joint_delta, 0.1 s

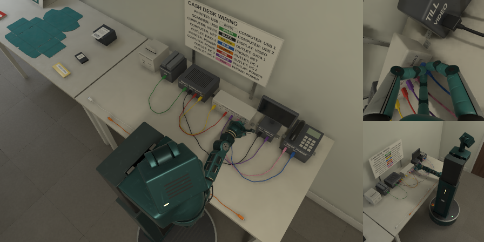R joints -102 18 82 130 15 49, -8 618 54, -1 77 -64, 0 -64 -77, 4, tips 0 -2 145, 12 7 151, -12 7 151. Torso joints 594. Base. Camera 221 -151 1292, -35 40 -85, 78 63 -3

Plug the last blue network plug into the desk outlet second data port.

R501505492492497508501t500502498i473487481m527487481 B500500500
